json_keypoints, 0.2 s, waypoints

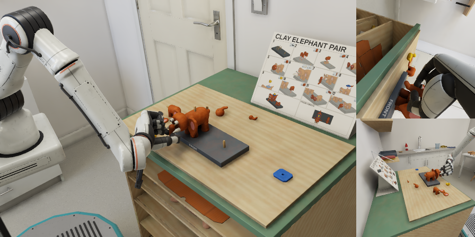R 529 -279 80, 92 14 -36, -14 99 3, 2, tips 25 48 155, 26 80 157, 9 64 89, -15 61 80, -31 59 72. Base. Camera 111 -1172 730, 38 77 -52, 86 -50 -11
{"arm": {"points": [418.9, -296.6, 122.9, 531.1, -290.4, 79.2, 527.8, -268.1, 79.8], "thumb": [25.2, 48.4, 154.7], "index": [25.7, 80.4, 156.9], "middle": [9.4, 64.0, 89.3], "ring": [-14.7, 60.8, 79.6], "little": [-31.1, 59.2, 72.5]}, "base": [0.0, 0.0, 0.000]}

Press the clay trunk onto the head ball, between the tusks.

{"arm": {"points": [419.3, -295.1, 123.9, 531.4, -287.9, 80.3, 528.4, -267.7, 80.8], "thumb": [27.2, 64.3, 147.5], "index": [28.5, 65.4, 148.8], "middle": [9.4, 64.0, 89.5], "ring": [-14.7, 60.9, 79.3], "little": [-30.3, 58.7, 73.0]}}
